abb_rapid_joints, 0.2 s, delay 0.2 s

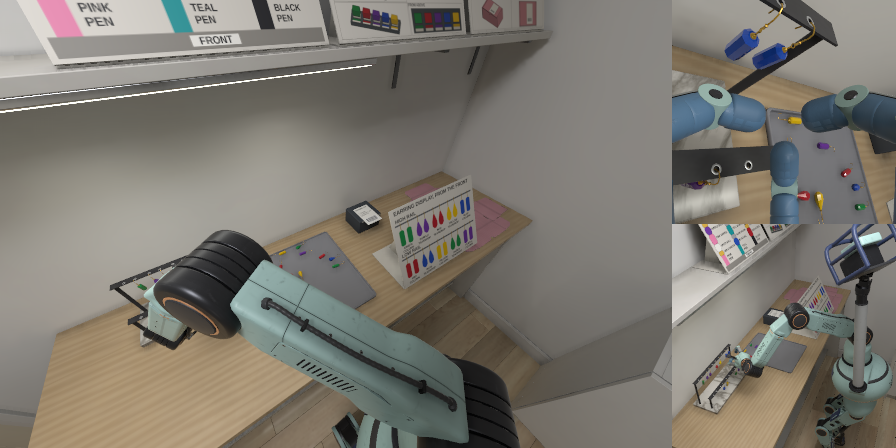R joints -40 53 87 87 -70 34, 596 234 146, 77 -55 -33, -46 -83 31, 24, tips 0 -21 132, 17 10 133, -17 10 133. Torso joints 284. Base. Camera 41 167 739, 61 -38 -69, -53 -85 0
MoveAbsJ [-40.4,53.1,87.1,87.0,-70.2,34.1], vmax, fine, tool0;
g_MoveTo 24.1;
Set_thumb [0.0,-20.6,132.4];
Set_index [17.1,10.0,132.8];
Set_middle [-16.9,10.1,132.8];
Set_torso [284.5];
Set_base [0.0,0.0,0.0];

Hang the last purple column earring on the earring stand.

MoveAbsJ [-35.5,43.5,107.9,67.1,-59.3,14.5], vmax, fine, tool0;
g_MoveTo 24.3;
Set_thumb [0.0,-20.0,132.2];
Set_index [17.3,10.0,132.7];
Set_middle [-16.9,10.0,132.5];
Set_base [0.1,0.0,0.0];
